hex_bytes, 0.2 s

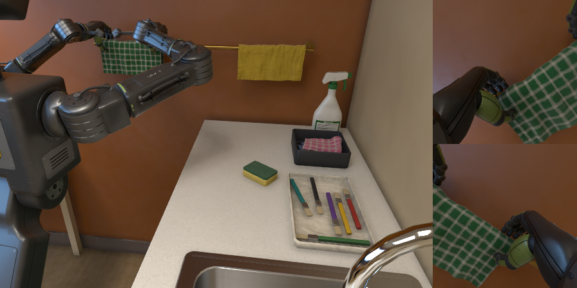R -243 237 1314, 2 74 67, 3 -67 74, 46, tips 15 16 124, 21 78 125, 4 77 125, -13 78 122, -27 80 109. L -439 238 1348, 16 74 66, -17 67 -72, 47, tips 15 -16 124, 21 -77 125, 4 -78 125, -13 -78 121, -27 -80 109. Base. Camera 1483, 0 46 89, 100 0 0

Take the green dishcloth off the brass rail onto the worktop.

80180582580080080083B80080080080080080080080080080080080080080080080280081E800800800827800800800800800800800800800800800800800800800800800800
